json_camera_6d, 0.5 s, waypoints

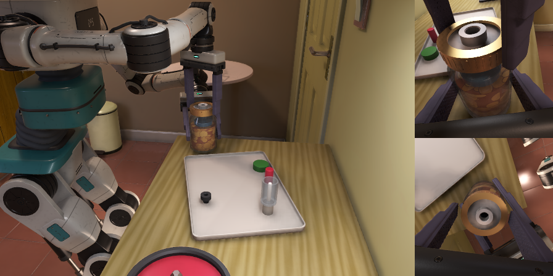R -13 -94 982, 1 90 44, -77 -27 57, 89. L -11 -9 1009, 10 80 -59, -99 6 -9, 83. Camera 481, -1 -90 -44
{"right": {"position": [-0.013, -0.094, 0.982], "rotation": [-0.634, 0.344, -0.693, -0.773, -0.268, 0.575], "gripper": 0.089}, "left": {"position": [-0.011, -0.009, 1.009], "rotation": [0.043, -0.593, -0.804, -0.994, 0.056, -0.095], "gripper": 0.083}}

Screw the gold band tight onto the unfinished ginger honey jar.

{"right": {"position": [-0.013, -0.094, 0.982], "rotation": [-0.635, 0.344, -0.692, -0.772, -0.268, 0.576], "gripper": 0.068}, "left": {"position": [-0.011, -0.009, 1.008], "rotation": [0.045, -0.591, -0.805, -0.994, 0.056, -0.097], "gripper": 0.077}}
